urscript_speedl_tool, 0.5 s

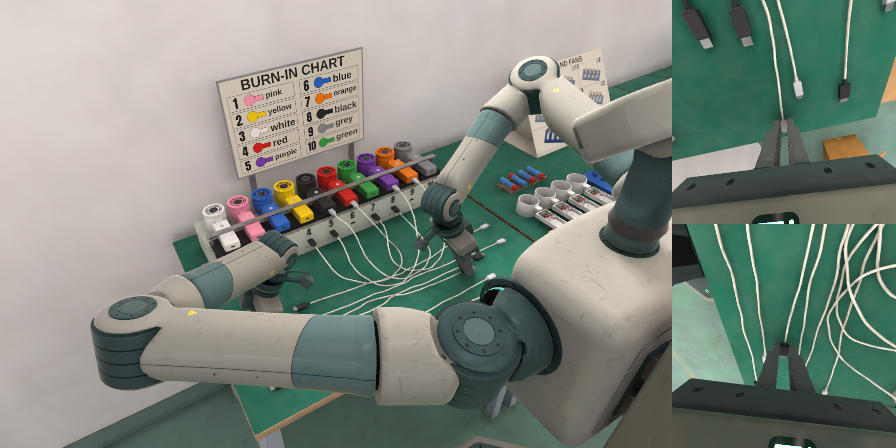R 290 826 839, 35 92 15, -39 0 92, 16. L -242 826 623, -36 92 -15, 38 0 -92, 12. Base. Camera 1657, -3 62 78, 100 5 0

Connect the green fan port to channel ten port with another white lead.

speedl(in_tool([-0.044, 0.040, -0.137, -0.13, 0.01, -0.29]), a=5) # right
rq_move(255) # right
speedl(in_tool([0.018, 0.057, -0.160, 0.10, 0.00, 0.22]), a=5) # left
rq_move(255) # left
set_base([0.000, 0.000, 0.000])
